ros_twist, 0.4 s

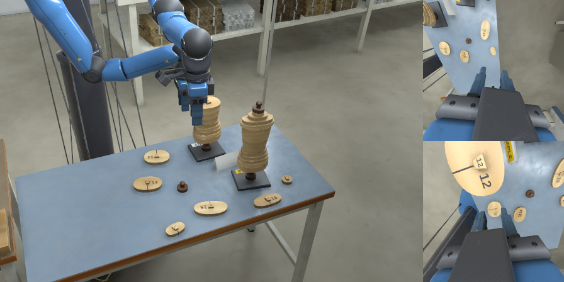R 365 147 253, 0 0 -100, 90 -44 0, 34. L 680 -78 467, 0 0 -100, 80 -60 0, 34. Base. Camera 1421 -757 1166, -56 56 -62, 69 72 3

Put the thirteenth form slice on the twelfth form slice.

right_twist: {linear: {x: -0.084, y: -0.154, z: -0.226}, angular: {x: 0.00, y: 0.00, z: -0.22}}
right_gripper: {position: 0.034}
left_twist: {linear: {x: 0.000, y: 0.000, z: 0.000}, angular: {x: 0.00, y: 0.00, z: 0.00}}
left_gripper: {position: 0.034}
cmd_vel: {linear: {x: 0.000, y: 0.000}, angular: {z: 0.000}}
